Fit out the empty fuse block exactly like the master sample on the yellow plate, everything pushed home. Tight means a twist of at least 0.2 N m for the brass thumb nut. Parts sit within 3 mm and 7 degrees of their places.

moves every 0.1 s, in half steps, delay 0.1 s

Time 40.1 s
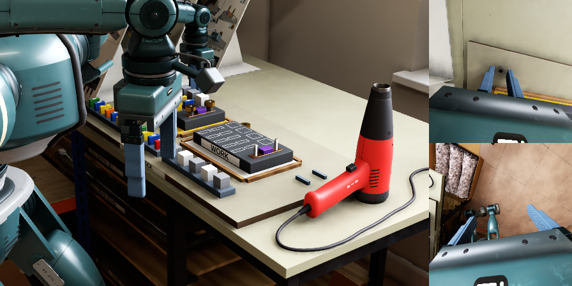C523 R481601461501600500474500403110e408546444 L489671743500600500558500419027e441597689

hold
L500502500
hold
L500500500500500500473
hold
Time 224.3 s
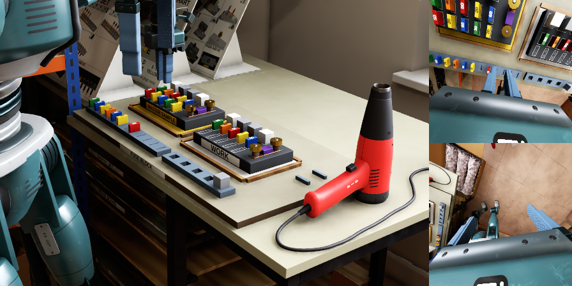C523 R481562461501600500474500403110e408507444 L470637667501600500558500419018e409543685

L404532529e451464467
L421556522e510464492
L441574519e537488513
L466574511e537522522
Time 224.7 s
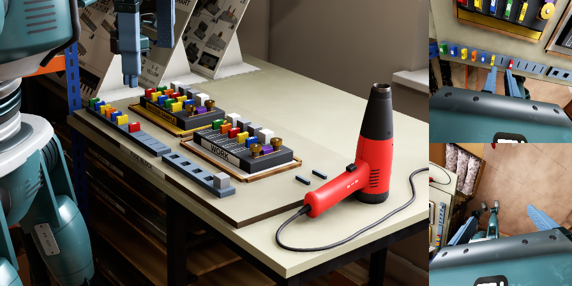C523 R481562461501600500474500403110e408507444 L448647673500600500558500418018e403535680

L485564506e523540521
L494544502e517534515
L498526501e510522509
L500512500e506512504
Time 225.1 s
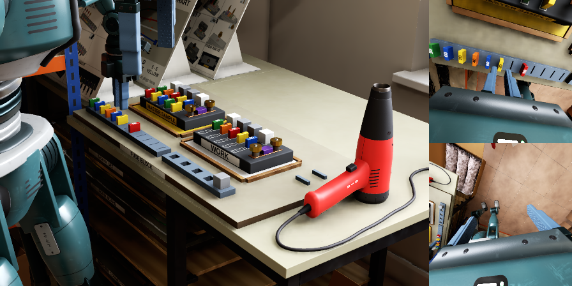C523 R481562461501600500474500403110e408507444 L445659674500600500558500419018e406542684

Le503504501
hold
hold
hold
L503508501
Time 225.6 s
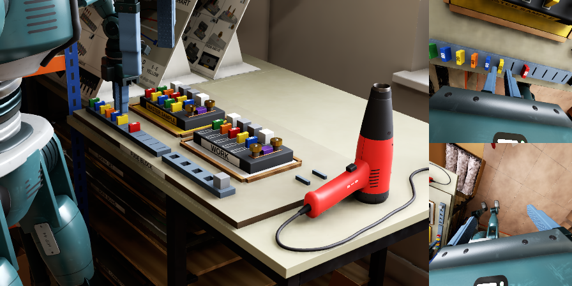C523 R481562461501600500474500403110e408507444 L445660674500600500558500419018e407542684

L503518503
L503526501
L501530502
L500524500
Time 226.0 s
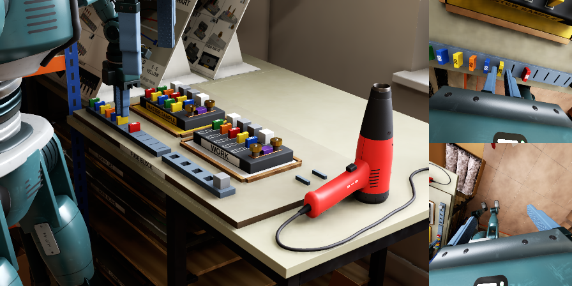C523 R481562461501600500474500403110e408507444 L445665674500600500558500419018e409546686

L500514500
hold
hold
L500500500500500500482
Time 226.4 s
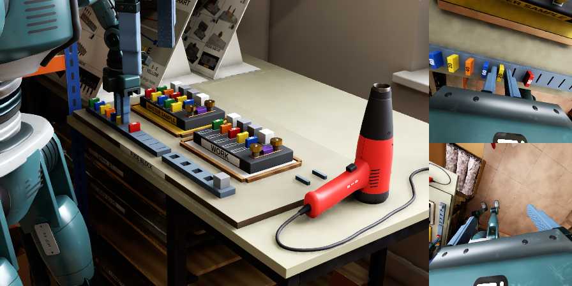C523 R481562461501600500474500403110e408507444 L445668674500600500558500419018e410548686

hold
hold
hold
hold
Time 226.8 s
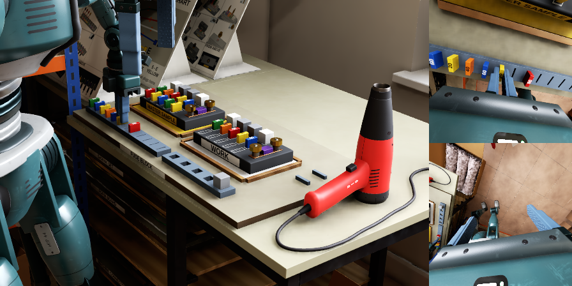C523 R481562461501600500474500403110e408507444 L445668674500600500558500419008e410548686

hold
L500486500e490492495
L502466499e481476490
L510440492e477456485
L521422483e480450482
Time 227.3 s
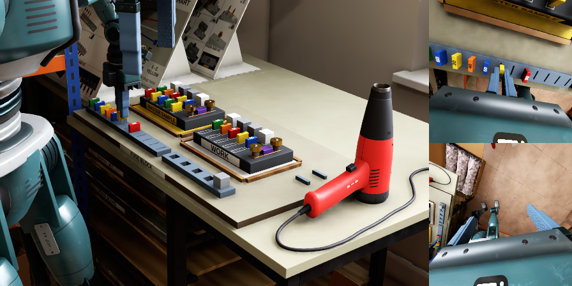C523 R481562461501600500474500403110e408507444 L446660674500600500558500419008e407542684

L545428467e492468490
L569444452e515498505
L583468442e544528519
L588490438e571544528
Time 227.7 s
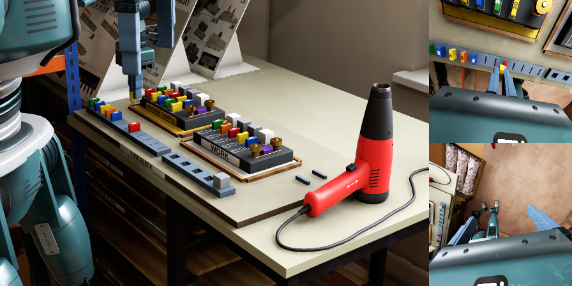C523 R481562461501600500474500403110e408507444 L459647664500600500558500419008e410541685

L590498438e585552527
L591500437
L591500437
L590500438
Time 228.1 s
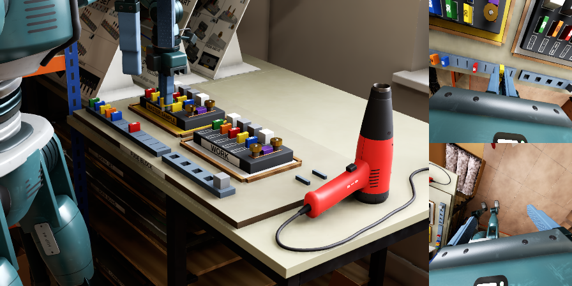C523 R481562461501600500474500403110e408507444 L477647652500600500558500419008e425549689

L590500438
L591500435
L589500436502502499500
L590500438
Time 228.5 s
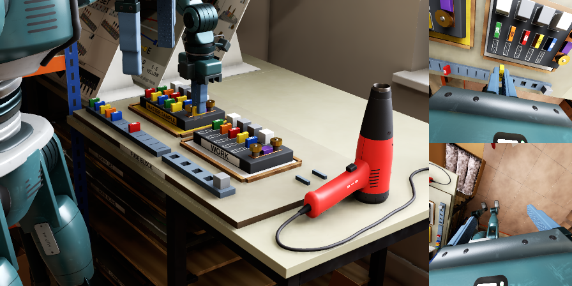C523 R481562461501600500474500403110e408507444 L499647636500600500558500418008e455560686

L586508439
L579518444
L553534460e565518462
L530548478
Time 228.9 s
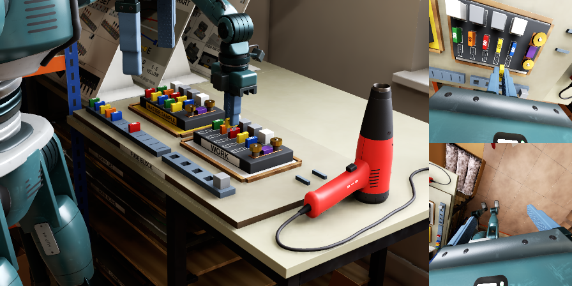C523 R481562461501600500474500403110e408507444 L515652624499600500558501418008e473566677

L514542492
L502528499
L498514501
hold
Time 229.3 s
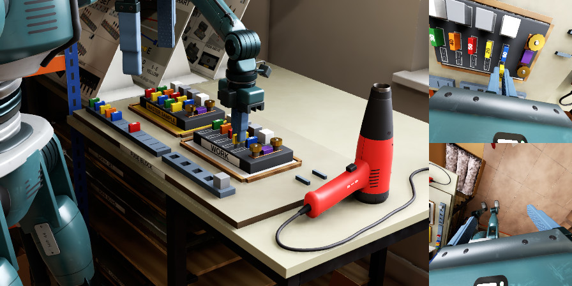C523 R481562461501600500474500403110e408507444 L517658623500600500558500418008e477568674

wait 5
L500502500
L500506500
L499510498
L500512500
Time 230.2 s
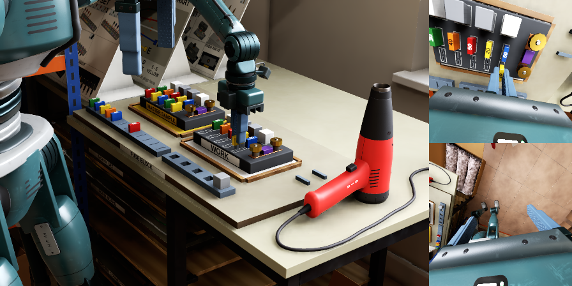C523 R481562461501600500474500403110e408507444 L517659623500600500558500418008e477568674

L500512500
L500512500
L500516500
L500516500
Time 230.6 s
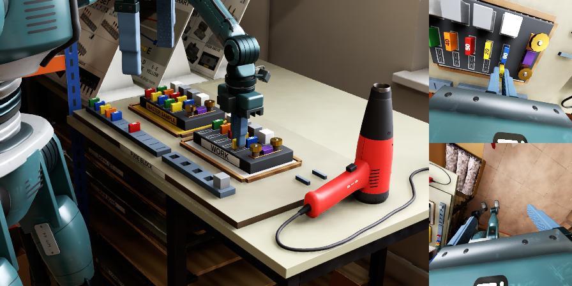C523 R481562461501600500474500403110e408507444 L517661623500600500558500418008e478569674

L500518500
L500522500
L500522500
hold
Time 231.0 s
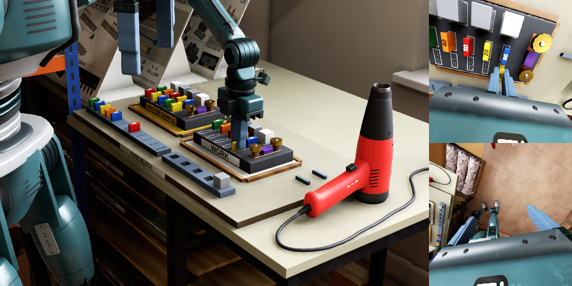C523 R481562461501600500474500403110e408507444 L517662623500600500558500418008e478570673

hold
L500510500
L500506500
L500504500
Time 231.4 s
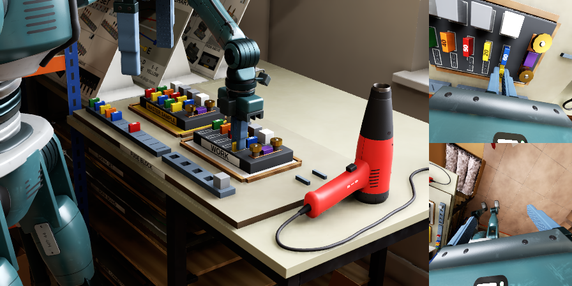C523 R481562461501600500474500403110e408507444 L517662623500600500558500418008e478570673

L500502500
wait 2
L500502500500500500510
L500502500500500500507
hold
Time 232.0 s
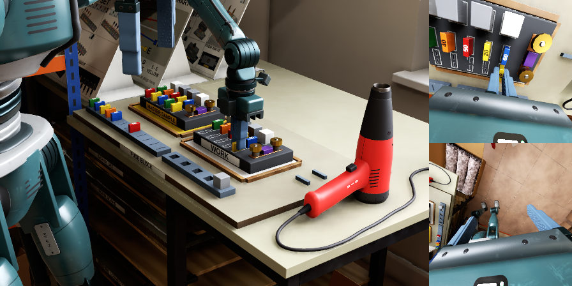C523 R481562461501600500474500403110e408507444 L517663623500600500558500418015e478570673

hold
L500492500
L500478500
L499456503
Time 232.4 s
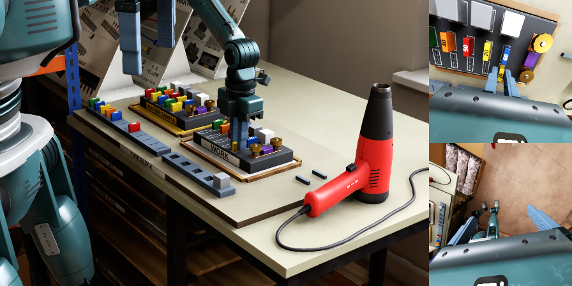C523 R481562461501600500474500403110e408507444 L517661623500600500558500418015e477569674

L494428507
L482412515
L463414532
L445430547501500502503
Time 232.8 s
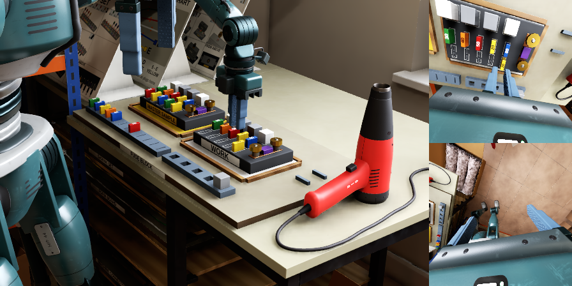C523 R481562461501600500474500403110e408507444 L514645626500600500558500418015e468563681

L431454561503500503500
L422478569504500505500
L418492570
L415498574503500503500e389476519
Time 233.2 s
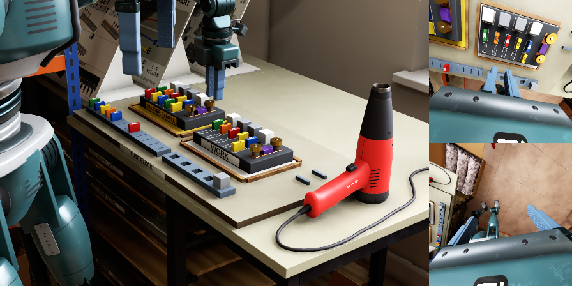C523 R481562461501600500474500403110e408507444 L499637639499600502558502418018e446557688

L415500574503500503500e386474510
L416502571503500503500e387470501
L416502571e389468489
L416500571501500504500e391468480
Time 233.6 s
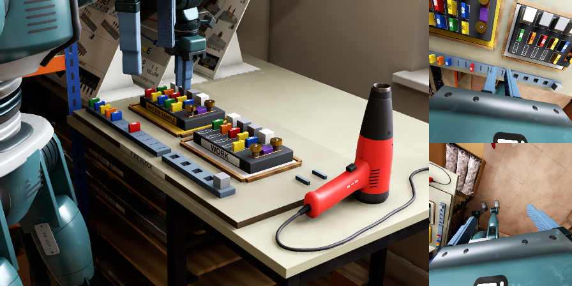C523 R481562461501600500474500403110e408507444 L482637654497600504558505418018e427553689

L417500573503498503500e401462472
L419500572503498503500e410464466
L420500570503500503500e417466461
L416502571
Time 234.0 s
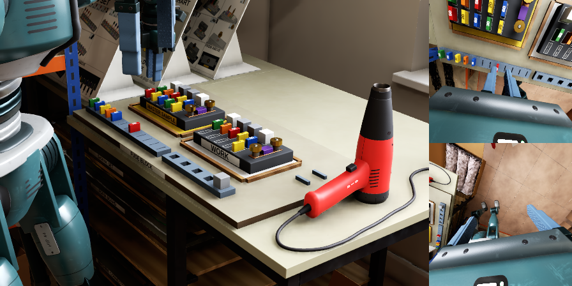C523 R481562461501600500474500403110e408507444 L461636672495600506558508419018e399543681

L416502571503500503500e453444460
L418500570e487426466
L417500573503500503500e508420471
L416508571503500503500e523434482
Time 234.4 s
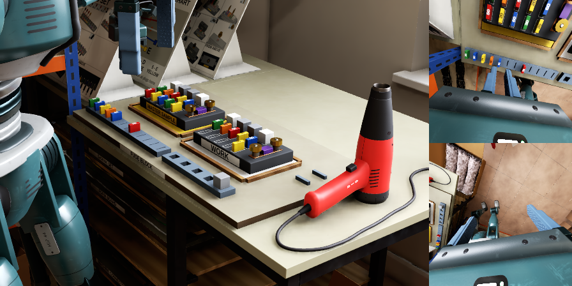C523 R481562461501600500474500403110e408507444 L443637687494599509558511419018e394528673

L420520570503500503500e538454498
L429540562503500503500e552480518
L442564550e563510536
L462574534e552536540
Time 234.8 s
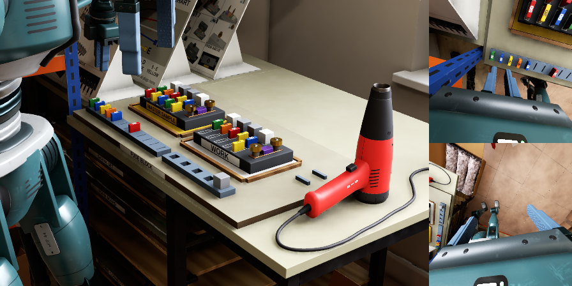C523 R481562461501600500474500403110e408507444 L426643702492599511557514419018e405524677

L479570519e533548535
L492556507502500499500e525542527
L499538503e520530518
L500522500e510518509
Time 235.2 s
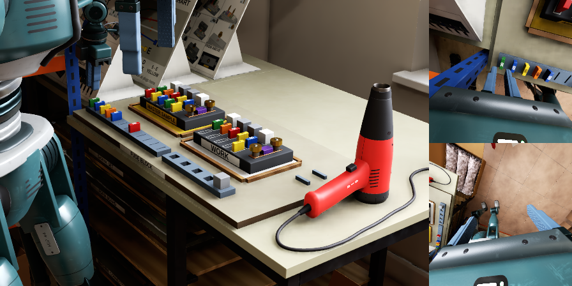C523 R481562461501600500474500403110e408506444 L422658706492599511557513419018e411533683

hold
hold
hold
hold
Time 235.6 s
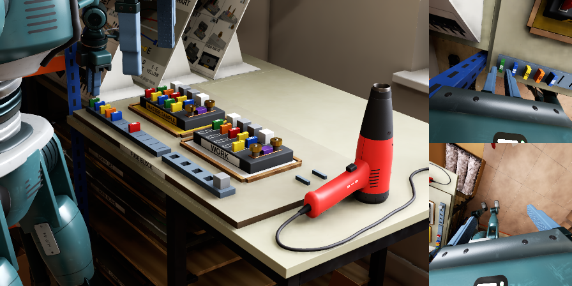C523 R481562461501600500474500403110e408507444 L422659706492599511557514419018e411534683

hold
L503510501
L505520502
L505528502
L501530502
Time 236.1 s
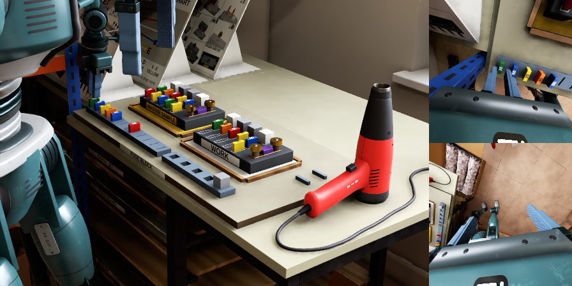C523 R481562461501600500474500403110e408507444 L423662706492599511557514419018e412536684

L500524500
L500514500
L500506500
hold
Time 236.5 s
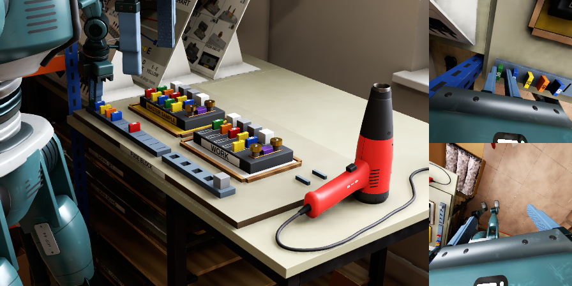C523 R481562461501600500474500403110e408507444 L423667706492599511558513419018e415540686

hold
L500500500501500502482
hold
hold
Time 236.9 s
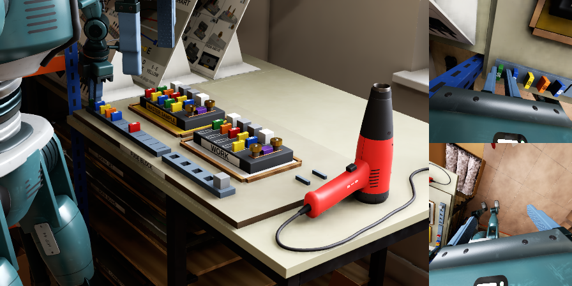C523 R481562461501600500474500403110e408507444 L423667706491599511557514419011e415541686

hold
hold
hold
L500484500
L501466497
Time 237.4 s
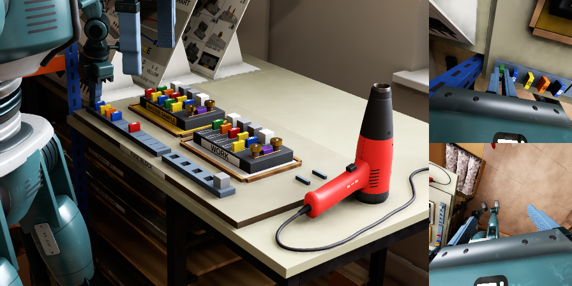C523 R481562461501600500474500403110e408507444 L423667706491599511557514419008e415539686

L512444487
L527426477499500498500
L548438458497500497500e487452477
L569462441e496476489
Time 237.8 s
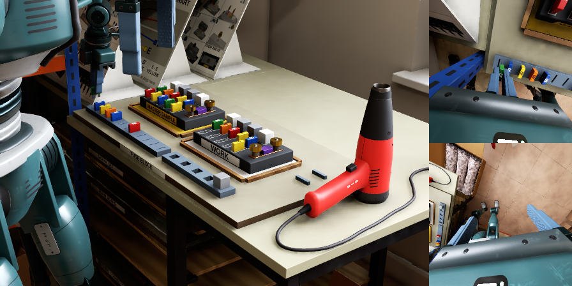C523 R481562461501600500474500403110e408507444 L427653702492599511557514419008e411528681

L583484432497500497500e507500502
L586496428497500497500e517516511
L586500428497500497500e524526517
L584500429497500497500e529532519
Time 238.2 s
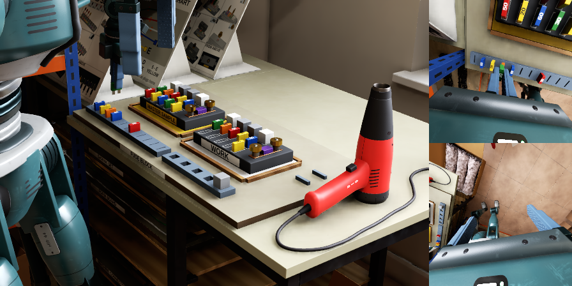C523 R481562461501600500474500403110e408507444 L445650687494599509557511419008e414530683

L586502428497500497500e538538522
L584502429497500497500e545542521
L582500430497500497500e552544518
L584500429497500497500e556550517
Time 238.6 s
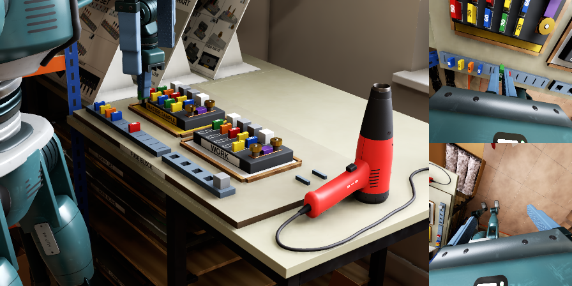C523 R481562461501600500474500403110e408506444 L461650673495600507558508419008e421537686

L586500428495500498500
L586500428
L582500430497500499500
L582500430497500497500
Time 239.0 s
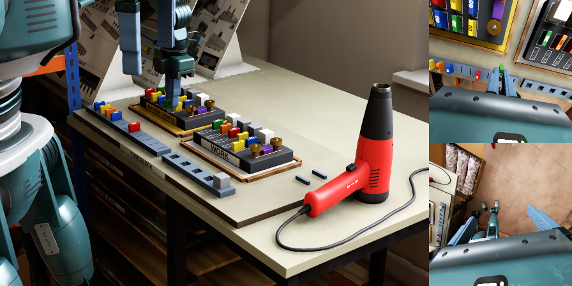C523 R481562461501600500474500403110e408506444 L482650655497600504558505419008e440551689

L584500429
L586500428499502496500
L582502430496502495500
L576506436
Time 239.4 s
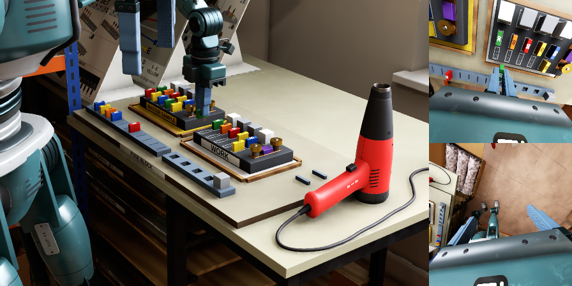C523 R481562461501600500474500403110e408506444 L501650639499600502558502418008e458561685

L559522452
L537538468499500498500
L516536485
L503524497
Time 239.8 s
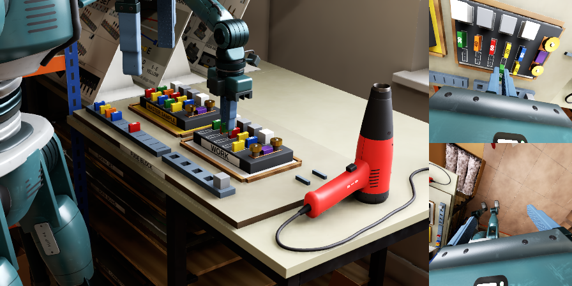C523 R481562461501600500474500403110e408506444 L512656630500600500558500418008e468568680

L500512500
hold
hold
L498500501
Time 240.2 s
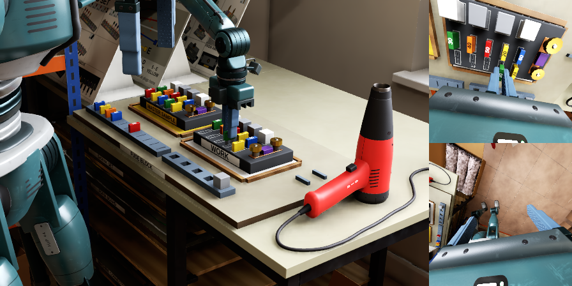C523 R481562461501600500474500403110e408506444 L512658630500600500558500418008e469569679

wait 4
L501502502
L501506502
L500510500
L500512500
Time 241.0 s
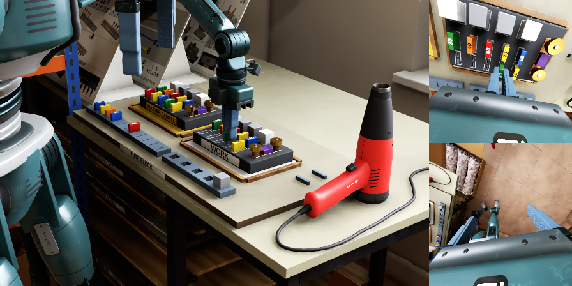C523 R481562461501600500474500403110e408506444 L512659630500600500558500418008e469569679

L500510500
L498512501
L498516501
L498516501
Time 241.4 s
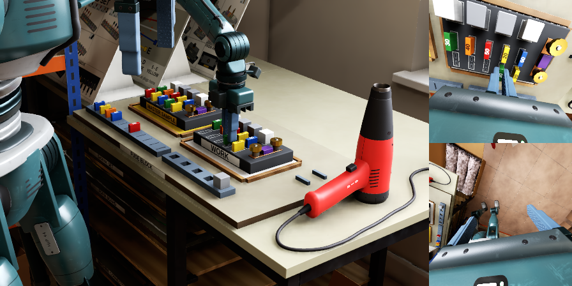C523 R481562461501600500474500403110e408506444 L512661630501600500558500418008e469570679

L498518501
L498520501
hold
L498510501
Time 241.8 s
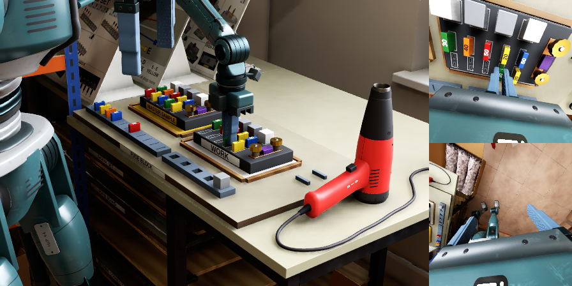C523 R481562461501600500474500403110e408506444 L512662630500600500558500418008e470570679

L498506501
L498502501
L497498499
hold
hold
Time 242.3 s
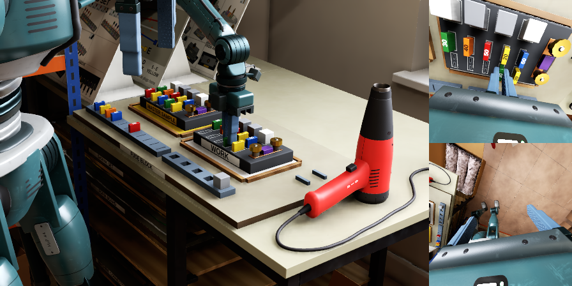C523 R481562461501600500474500403110e408506444 L512662630500600500558500418008e470570679

hold
L498498501501500502510
L498498501501500502507
hold
L500498500
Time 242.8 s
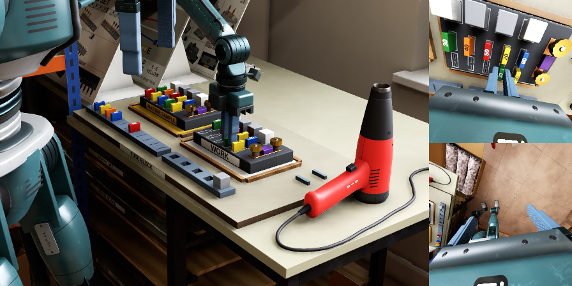C523 R481562461501600500474500403110e408506444 L512662630500600500558500418015e470570679

L500490500
L500476500
L497454503
L488430509
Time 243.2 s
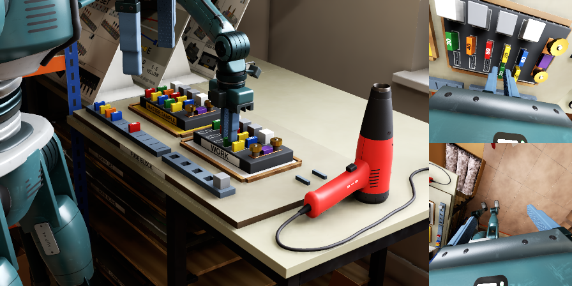C523 R481562461501600500474500403110e408506444 L512658630500600500558500418015e468568680

L466430524498500501503
L436458544
L418484560
L411496564e409452525
